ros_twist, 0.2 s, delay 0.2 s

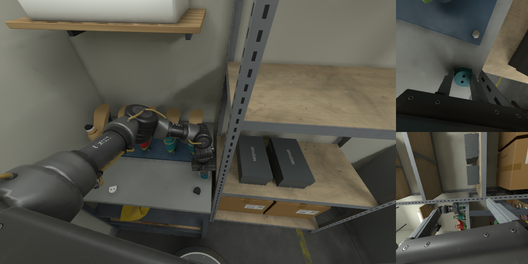R 75 -215 -26, 99 9 10, 11 -11 -99, 110. L 508 76 14, 1 -6 -100, 21 -98 6, 36. Base. Camera 127 19 744, 67 16 -73, 23 -97 0

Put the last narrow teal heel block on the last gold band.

right_twist: {linear: {x: 0.000, y: 0.000, z: 0.000}, angular: {x: 0.00, y: 0.00, z: 0.00}}
right_gripper: {position: 0.110}
left_twist: {linear: {x: 0.001, y: -0.001, z: 0.042}, angular: {x: 0.00, y: 0.00, z: 0.00}}
left_gripper: {position: 0.033}
cmd_vel: {linear: {x: 0.000, y: 0.000}, angular: {z: 0.00}}
